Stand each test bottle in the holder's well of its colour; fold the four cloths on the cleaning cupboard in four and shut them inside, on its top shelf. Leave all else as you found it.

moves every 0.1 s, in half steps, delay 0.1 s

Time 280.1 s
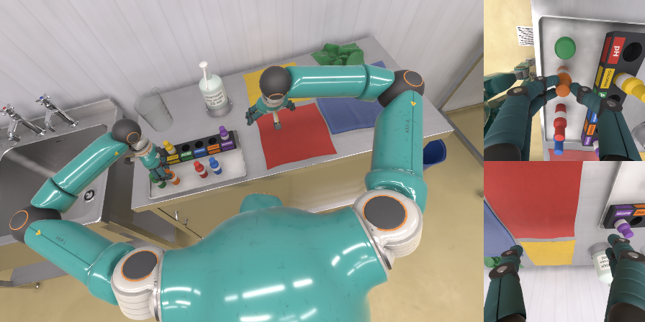C559 R499650376492591542402500482126t500425646i512574647m488574647e576616352 L403673344500600500482500598015t500516646i512485647m488484647e357618285

Lt500497499i500501499m500503499
Lt500493497i500503498m500505498
Lt500490496i500504498m500506498
Lt500493497i500504498
hold
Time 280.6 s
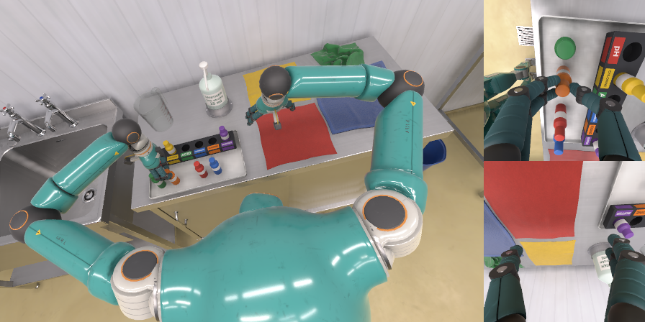C559 R499650376492591542402500482126t500425646i512574647m488574647e576616352 L403673344500600500482500598013t500515645i512486646m488484647e357618285

hold
L500478500498500500500
L500456502
L498450517t500493498i500505499m500506498
L495456534m500507498
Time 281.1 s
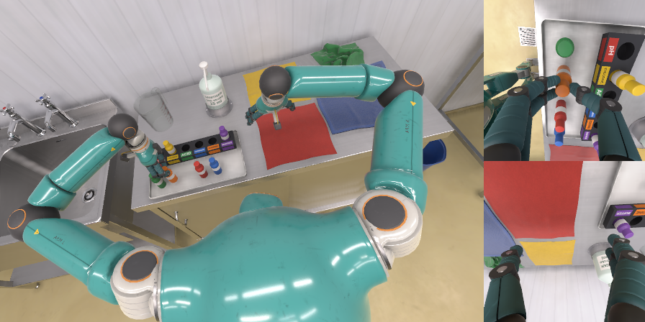C559 R499650376492591542402500482126t500425646i512574647m488574647e576616352 L403667345500600500482500598013t500515645i512486646m488484647e357617285

L497466550t500492497i500506498
L500474555
L513484548
L525492538
L536498525
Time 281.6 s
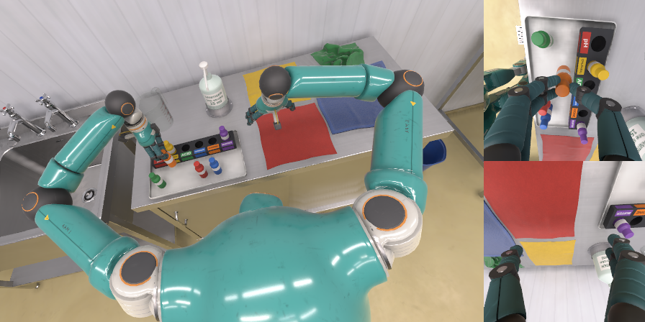C559 R499650376492591542402500482126t500425646i512574647m488574647e576616352 L404660357500600499482501598013t500515645i512486646m488484647e362616295

L547498518
L554498515
L560498513
L562500511
L566500510
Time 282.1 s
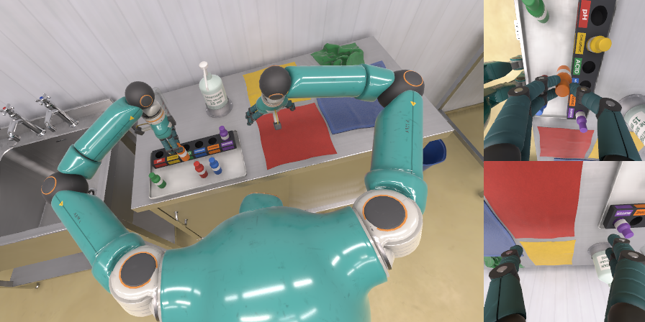C559 R499650376492591542402500482126t500425646i512574647m488574647e576616352 L418659362500600499482501598013t500515645i512486646m488484647e369617305

L564500511
L562500513
L557498516e536492533
L549498520e535482529
L539500528e532476524
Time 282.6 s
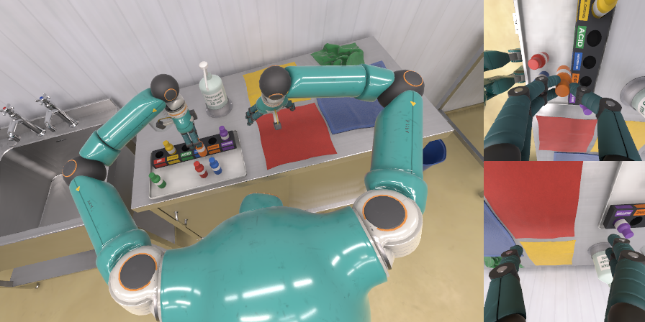C559 R499650376492591542402500482126t500425646i512574647m488574647e576616352 L435659365500600499482501598013t500515645i512486646m488484647e379616316

L529500537e534484525
L513502548e534496523
L502504555
L496510554
L492518549
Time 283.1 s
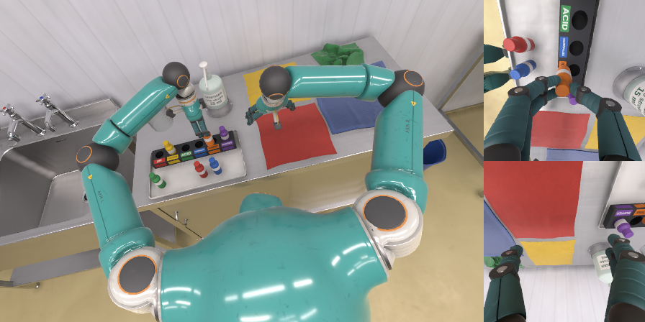C559 R499650376492591542402500482126t500425646i512574647m488574647e576616352 L439660377500600499482501598013t500515645i512486646m488484647e389613322

L494512530
hold
hold
L500500498
hold
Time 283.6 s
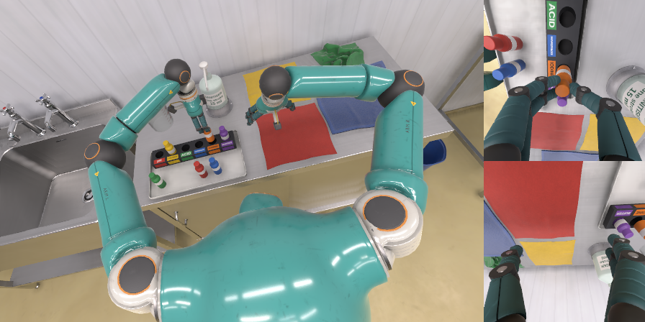C559 R499650376492591542402500481126t500425646i512574647m488574647e576616352 L439662382500600499482501598013t500515645i512486646m488484647e392614324

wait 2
L500502500
L502506500
L502510500502500500500
L500512500
L498512500
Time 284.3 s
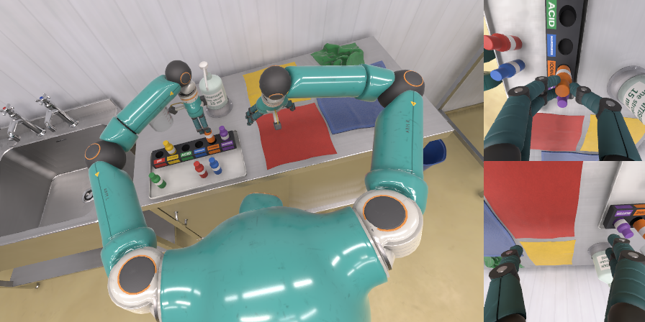C559 R499650376492591542402500482126t500425646i512574647m488574647e576616352 L439663382500600500482500598013t500515645i512486646m488484647e392615324

L500512500
L502510500
L500510500
L500510500
L500512500
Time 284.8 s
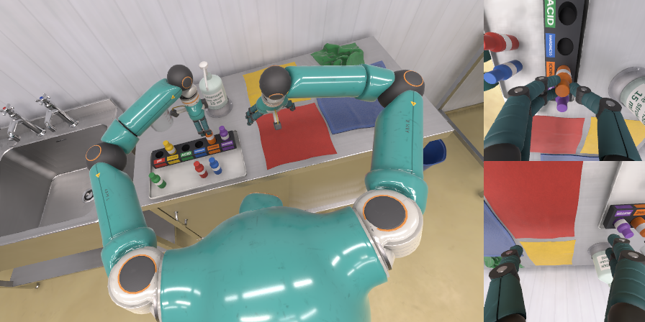C559 R499650376492591542402500482126t500425646i512574647m488574647e576616352 L439666382500600500482500598013t500515645i512486646m488484647e391617324

L500512500
L500512500
L500510500
L500510500
L500510500
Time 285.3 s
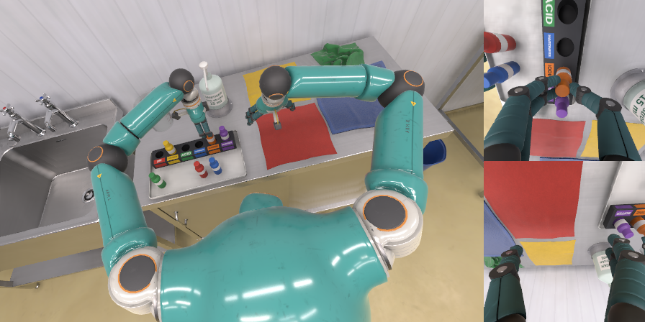C559 R499650376492591542402500482126t500425646i512574647m488574647e576616352 L439670382500600500482500598013t500515645i512486646m488484647e391618324

L502512500
L500512500
L500512500
L500500500
hold
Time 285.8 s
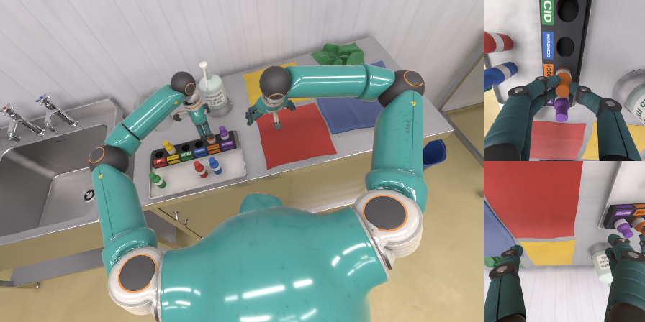C559 R499650376492591542402500482126t500425646i512574647m488574647e576616351 L439672382500600501482499598012t500515645i512486646m488485647e391619324

L500500500
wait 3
Lt500494498i500504499
Lt500498499i500502499m500502499
Lt500501500i500499500m500499500
Lt500502500i500498500m500498500
Lt500503500i500497500m500497500
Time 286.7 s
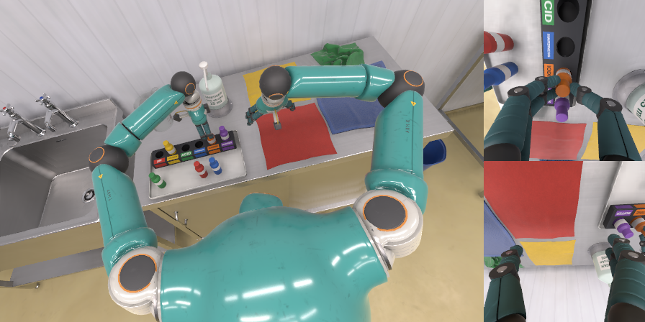C559 R499650376492591542402500482126t500425646i512574647m488574647e576616352 L439672382500600500482500598015t500516645i512485646m488484647e391619324

Lt500504500i500496500m500496500
Lt500511500i500488500m500489500
Lt500511500i500488500
Lm500492500
Lt500504500
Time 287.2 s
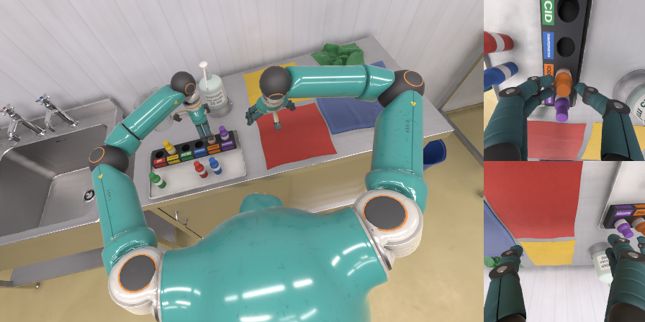C559 R499650376492591542402500482126t500425646i512574647m488574647e576616352 L439672382500600500482500598036t500527646i512474646m488474647e391619324

hold
hold
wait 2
L500474500
L500452498
L503452485
